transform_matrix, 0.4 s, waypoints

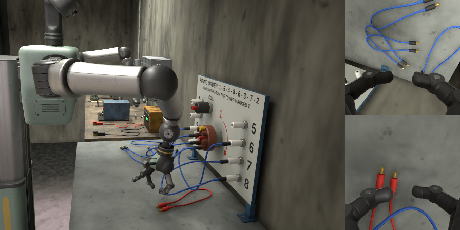R 416 -217 70, -16 0 -99, -56 82 9, 24, tips 0 -22 129, 23 97 134, 0 20 131, -23 103 129. L 443 427 254, 20 -34 -92, 1 94 -35, 24, tips 0 22 129, 23 -102 129, 0 -20 130, -23 -101 131. Base. Camera 175 -1183 602, 28 93 -23, 96 -27 6
right matrix: -0.813 -0.559 -0.162 0.416 -0.566 0.824 0.000 -0.217 0.134 0.091 -0.987 0.070; gripper: 0.024; thumb: 0.000 -0.022 0.129; index: 0.023 0.097 0.134; middle: 0.000 0.020 0.131; ring: -0.023 0.103 0.129
left matrix: -0.980 0.008 0.201 0.443 -0.062 0.938 -0.341 0.427 -0.191 -0.347 -0.918 0.254; gripper: 0.024; thumb: 0.000 0.022 0.129; index: 0.023 -0.102 0.129; middle: 0.000 -0.020 0.130; ring: -0.023 -0.101 0.131
base: 0.000 0.000 0.000

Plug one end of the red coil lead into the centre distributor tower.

right matrix: -0.875 -0.447 -0.188 0.453 -0.439 0.895 -0.083 -0.213 0.205 0.010 -0.979 0.052; index: 0.023 0.102 0.129; middle: 0.000 0.021 0.131
left matrix: -0.980 0.008 0.200 0.443 -0.062 0.938 -0.342 0.427 -0.190 -0.347 -0.918 0.254; ring: -0.023 -0.103 0.128
